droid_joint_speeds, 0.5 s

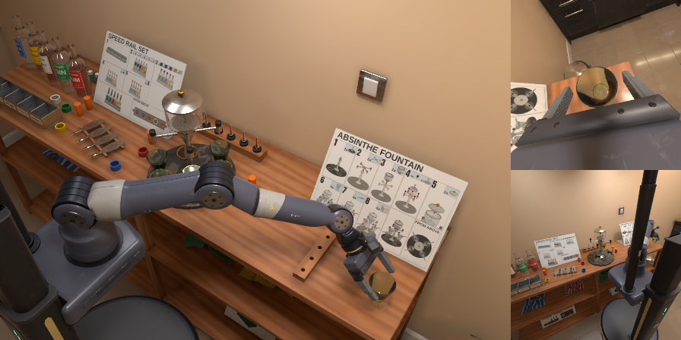R joints 56 83 23 -38 41 -123, 438 -715 107, -1 -71 -71, -100 1 0, 96. Torso joints 539. Base. Camera -373 -870 1290, 58 41 -71, 58 -82 0

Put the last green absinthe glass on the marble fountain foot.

[0.01, 0.06, -0.09, 0.03, 0.02, -0.04, 0.13, 0.000, 0.000, 0.000, 0.000]
